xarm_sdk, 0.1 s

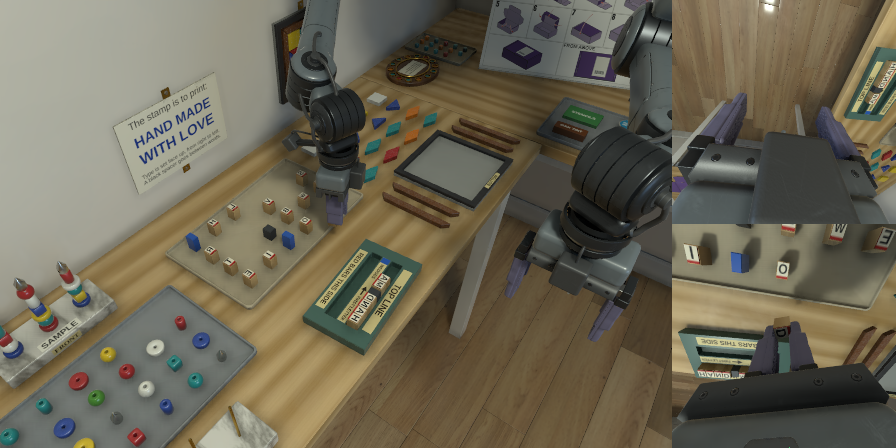R 251 -154 83, 0 0 -100, -93 -36 0, 19. L 330 240 216, 0 0 -100, 0 -100 0, 94. Base. Camera 778 247 725, -56 -43 -71, -60 80 -1
right.set_servo_cartesian([250.6, -154.3, 83.1, -179.9, -0.3, -68.9])
right.set_gripper_position(170)
left.set_servo_cartesian([329.6, 239.8, 215.6, -180.0, 0.0, 0.0])
left.set_gripper_position(850)
base.move(0.0, 0.0, 0.0)

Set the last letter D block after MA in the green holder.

right.set_servo_cartesian([258.0, -106.1, 83.1, -179.9, 0.2, -43.4])
right.set_gripper_position(98)
left.set_servo_cartesian([329.6, 240.0, 215.6, -180.0, 0.0, 0.0])
base.move(-0.2, -0.1, 0.0)
